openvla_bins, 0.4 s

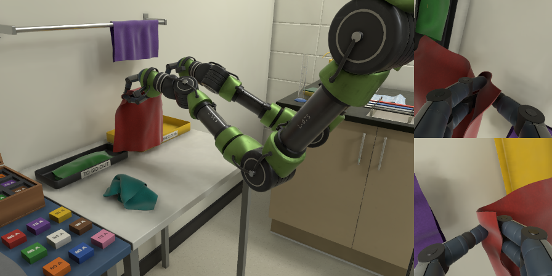R -154 -211 1281, -75 22 63, 23 97 -6, 0, tips 0 -2 140, 12 6 144, -12 6 144. L -258 -146 1143, -75 21 63, -46 -85 -25, 0, tips 0 5 145, 12 -3 147, -12 -3 147. Base. Camera 549, 2 -93 -37

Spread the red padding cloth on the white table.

142 154 128 121 131 114 0 128 128 128 128 128 128 128 128 128 141 154 128 118 133 117 0 128 128 128 128 128 128 128 128 128 128 128 128
